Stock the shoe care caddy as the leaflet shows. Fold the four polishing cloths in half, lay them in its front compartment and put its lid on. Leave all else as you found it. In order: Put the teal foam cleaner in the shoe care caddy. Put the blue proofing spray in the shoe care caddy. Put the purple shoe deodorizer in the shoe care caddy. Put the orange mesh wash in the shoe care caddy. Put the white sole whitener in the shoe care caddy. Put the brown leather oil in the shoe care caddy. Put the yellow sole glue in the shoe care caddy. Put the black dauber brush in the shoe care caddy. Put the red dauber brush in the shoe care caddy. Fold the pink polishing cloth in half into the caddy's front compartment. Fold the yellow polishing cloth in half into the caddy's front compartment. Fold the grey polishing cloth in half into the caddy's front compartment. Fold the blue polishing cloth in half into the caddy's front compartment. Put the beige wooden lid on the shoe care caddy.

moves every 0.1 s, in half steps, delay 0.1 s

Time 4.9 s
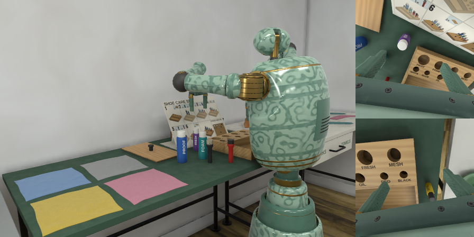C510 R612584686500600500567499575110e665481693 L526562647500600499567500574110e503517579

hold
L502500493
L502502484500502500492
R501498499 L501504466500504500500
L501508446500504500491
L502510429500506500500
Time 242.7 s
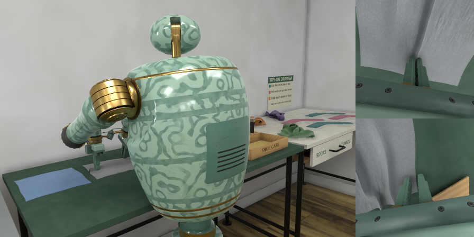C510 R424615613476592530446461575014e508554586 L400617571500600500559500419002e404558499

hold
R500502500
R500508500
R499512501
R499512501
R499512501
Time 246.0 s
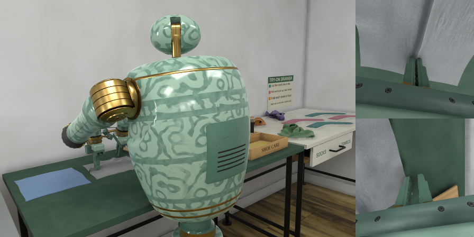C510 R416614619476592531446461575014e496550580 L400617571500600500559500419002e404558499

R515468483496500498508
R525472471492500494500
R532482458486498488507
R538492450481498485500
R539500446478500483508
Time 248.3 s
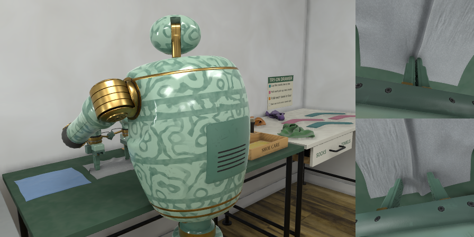C510 R435615595500600500441499581049e506555585 L400617571500600500559500419002e404558499

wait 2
R500504500500500500491
R500508500
R500510500500500500492
R499510499
R499510499
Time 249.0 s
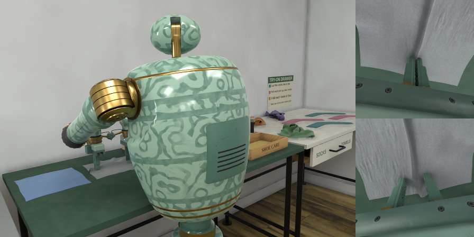C510 R435617595500600501441499581036e506555585 L400617571500600500559500419002e404558499

R500508500
R500506500
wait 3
R501506501500500500494
hold
R500504500
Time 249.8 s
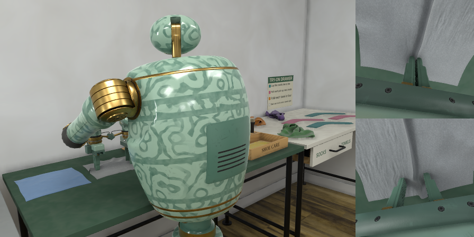C510 R435618594500600501441499581035e506556584 L400617571500600500559500419002e404558499

hold
R499504501500500500495
hold
hold
R500506500
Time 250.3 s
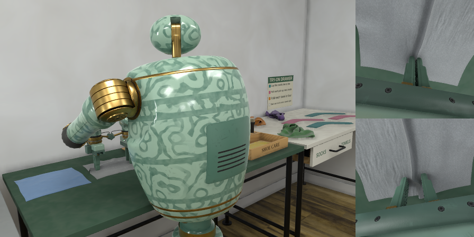C510 R435618594500600501441499581026e506556584 L400617571500600500559500419002e404558499

R500506500500500500494
hold
R501504501
hold
R500506500500500500495
hold
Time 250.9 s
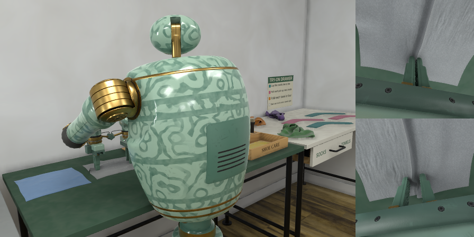C510 R435618594500600501441499581017e506556584 L400617571500600500559500419002e404558499

hold
hold
R501504501499500501494
hold
R501506501500500500500
hold
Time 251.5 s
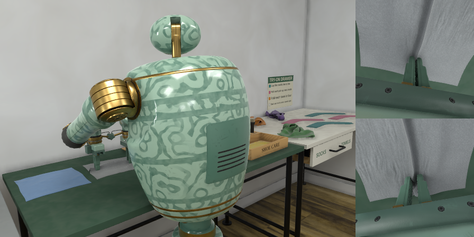C510 R434618594499600500441499581012e506556584 L400617571500600500559500419002e404558499

R501506501500500500494
R501504501500500500494
hold
R501506501
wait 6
R501504501
hold
R501506501
hold
hold
hold
hold
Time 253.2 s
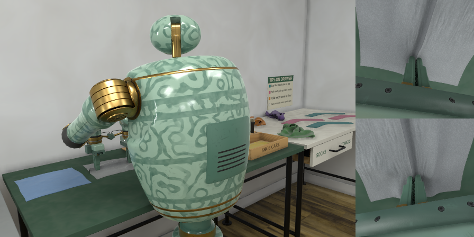C510 R434618594499600500441499581003e506556584 L400617571500600500559500419002e404558499

hold
R501504501
hold
R501506501
hold
hold
hold
hold
hold
R501504501
hold
R501506501
hold
hold
hold
hold
hold
R501504501
hold
R501506501
hold
hold
hold
hold
hold
R501504501
hold
R501506501
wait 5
R501504501
hold
hold
hold
L499504499
R501500501 L499500499
R501492501 L500494500
R503486500 L500486500
R501478499 L501478499
R501476499 L500476497
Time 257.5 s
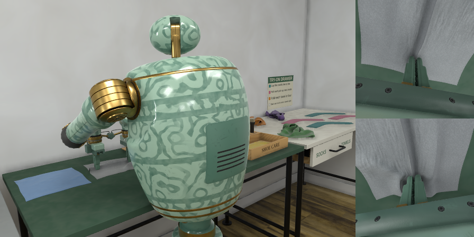C510 R434616595499600500441499581002e506555585 L400616571500600500559500419002e404557499

R501476501500500500495 L499476499
R500476500 L500476500
R500478500 L500478500
R501480499 L501480499
R501486499 L500486497
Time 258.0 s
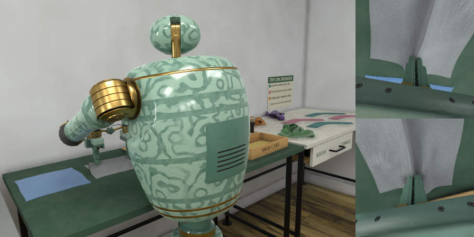C510 R434610595499600500441499581002e507552587 L400609571500600500559500419002e402555499

R501492499 L500492497
L500496500
hold
hold
hold
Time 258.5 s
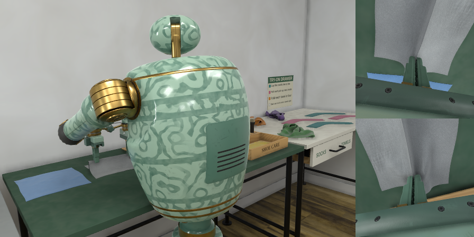C510 R434608595499600500441499581002e507552587 L400608571500600500559500419002e402554499

R500498500
L501498499
R500494500 L501494499
R501486499 L501486499
R501472499 L501472499
R501462499 L500460500
R503452500 L500450500
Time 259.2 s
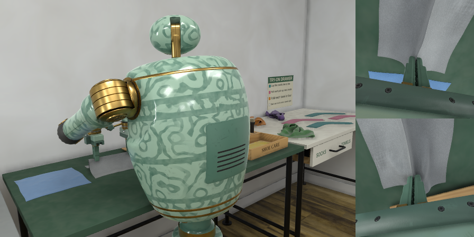C510 R434606595499600500441499581002e507550588 L400605571500600500559500419002e401553499

R501448499 L501444499
R500444500 L500440497
R500444497 L500440497
R504444496 L503442494
R507446493501498499500 L509442492
